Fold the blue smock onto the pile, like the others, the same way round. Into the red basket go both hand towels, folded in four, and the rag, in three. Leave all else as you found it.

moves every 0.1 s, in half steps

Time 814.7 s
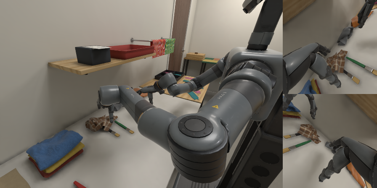C526 R505601425480598508410479538096t517487622i529606623m506607624r482607621e604586467 L457597388491598517544519412096t517513622i529394623m506393625r482393621e524546288

hold
hold
hold
hold
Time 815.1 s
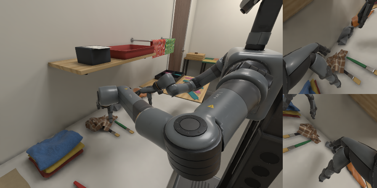C526 R503603426481598508410480539096t517487622i529606623m506607624r482607621e604586467 L456598389492598516544518412096t517513622i529394623m506393625r482393621e523546288

hold
hold
R505502509500498500500 L499506511500498500500t500496501i500504501m500504500r500504500
R517500515500496500500 L500508522500494500500t499491502i499509501m500510500r501510500
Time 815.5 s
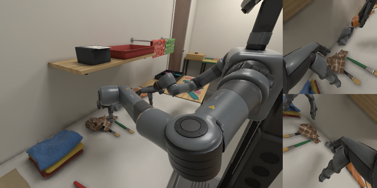C526 R504602427481598508410479537096t517487622i529606623m506607624r482607621e605586468 L456599390492598516545518413096t517511622i529397624m506395625r482395621e523547288

R531496524501492503500 L504508533500492500500t499489502i499511501m500512500r501511500
R539494530500490504500 L504508542500490500500t500488501i499512500m500512500r501511500
R539496535501490503500 L503512548500488500500t500488500i499512500m500512500r501511500
R539498535501490503500 L501514547500488500500t500490500i499512500m500512500r501511500
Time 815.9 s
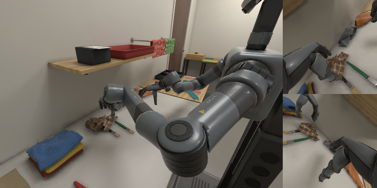C526 R512601433478597507408477531096t517487622i529606623m506607624r482607621e614586474 L457601399491598516552518417068t517496624i527412625m506411625r484410621e521554294

R539498535501490503500 L500516545500488500500t500490500i499512500m500512500r501511500
R540496533499490502500e557484535 L500514545499488502500t500489500i499512500m500512500r501511500
R540496533499490502500e557480533 L501514547499488502500t500491500i499512500m500512500r501512500
R539496535501490503500e560480527 L499514547500488500500t500491500i499510500m500512500r501512500
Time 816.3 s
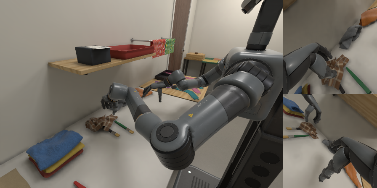C526 R520601440475597505406475524096t517487622i529606623m506607624r482607621e627583481 L457604409490598514559518422041t517484624i526427625m506426625r485424621e519562302

R539496535501490503500e563478526 L498516546500488500500t500491500i499505500m500505500r500506500
R540496533501492503500e564472525 L496516545499488502500t500498500i500501500m500501500r500506500
R538496532501490503500e563468522 L496516545500488500500t501491498i499507499m500504499
R537496534501490503500 L496514545500488500500t500498500i500502500m500502500
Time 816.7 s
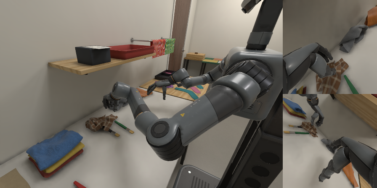C526 R529600448473596504405472517096t517487622i529606623m506607624r482607621e641577486 L456608419489599513566517427028t517476623i525433624m506431624r485431621e518568312

R539496535501490503500 L494516544498488499500t500493499i500503500
R540496533501490503500 L494516544498488499500t501483496i499508498m500504499
R540498533501490503500 L494516544498488499500t500498500i500500499m500501500
R538498532501490503500 L492516543498488499500t500504501i500496500m500499500
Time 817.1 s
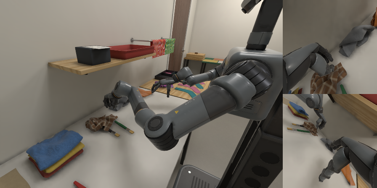C526 R537599455470595503405470509096t517487622i529606623m506607624r482607621e655568490 L454611428489599511573515433016t518468622i525437623m506434624r486432621e517572323

R540496533499490502500 L490516544499488497500t499509502
R540496533499490502500 L490516544499488497500
R537496534501490503500 L490516544496488498500
R538498532501490503500 L489518541496488498500
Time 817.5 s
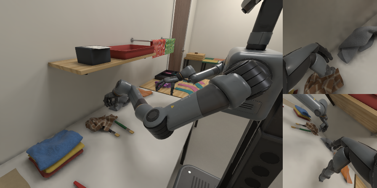C526 R545598462468595500405468502096t517487622i529606623m506607624r482607621e668555491 L452615437490599508579512440026t517474623i525432624m506432624r486432621e516573336

R540498533501490503500 L487518540498488499500
R538498532501490503500 L487516540498488499500
R530498526499492502500 L489512535498490499500
R522498520499494502500 L493508523500494500500
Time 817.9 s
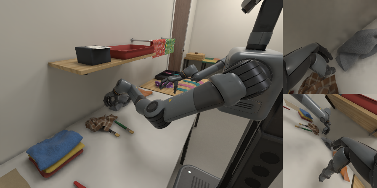C526 R552597468466594498406466496096t517487622i529606623m506607624r482607621e676541490 L449618445491599505584510446026t517474624i525432624m506431624r486432621e517572349

R511498510 L495506511500496500500
hold
hold
hold
hold
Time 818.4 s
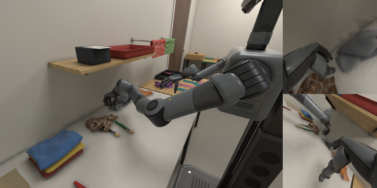C526 R553597469466594498406466495096t517487622i529606623m506607624r482607621e677538489 L449619446491599505584511447026t517474624i525432624m506432624r486432621e517572351

hold
L496500504
L490500511
L487504518
L482506522
